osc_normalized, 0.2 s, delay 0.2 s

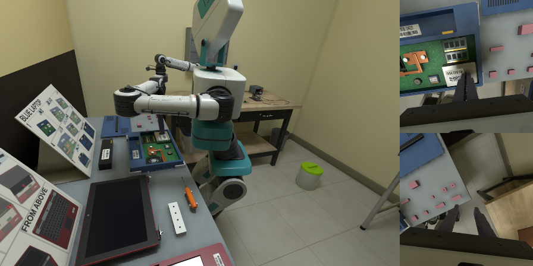R 350 -410 119, 0 0 -100, -28 -96 0, 47. L 293 -54 46, -11 -4 -99, 31 -95 0, 3. Base. Camera 165 865 512, -8 -89 -45, -100 4 9

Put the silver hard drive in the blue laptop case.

[0.000, 0.000, 0.000, 0.000, 0.000, 0.000, 0.26, 0.001, 0.000, -0.024, 0.000, 0.000, 0.000, 1.00, 0.000, 0.000, 0.000]
